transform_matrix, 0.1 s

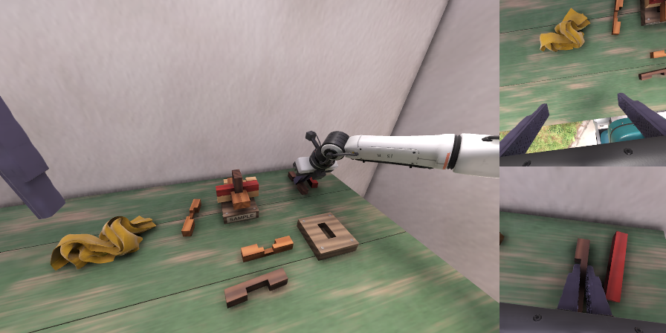R 651 -356 18, 57 -3 -82, -4 -100 0, 11. L 340 220 283, 0 0 -100, 0 -100 0, 128. Base. Camera 158 -23 402, 84 -22 -49, -25 -97 0
right matrix: 0.819 -0.044 0.572 0.651 -0.035 -0.999 -0.027 -0.356 0.573 0.002 -0.820 0.018; gripper: 0.011
left matrix: 1.000 0.002 0.001 0.340 0.002 -1.000 -0.001 0.220 0.001 0.001 -1.000 0.283; gripper: 0.128
base: 0.000 0.000 0.000

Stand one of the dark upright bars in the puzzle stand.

right matrix: 0.823 -0.057 0.565 0.649 -0.047 -0.998 -0.032 -0.356 0.566 0.000 -0.824 0.028; gripper: 0.000
